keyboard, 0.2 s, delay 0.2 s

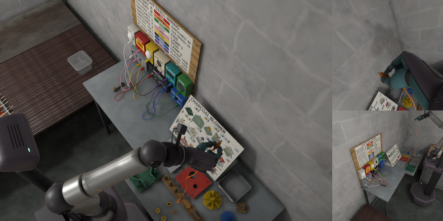R 178 881 369, 54 55 63, 76 0 -65, 0, tips 19 36 125, 16 57 126, 7 45 62, -10 43 56, -22 42 51. Base. Camera 1634, 1 87 50, 100 -1 0

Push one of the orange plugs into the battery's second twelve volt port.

> a11 r1 w8
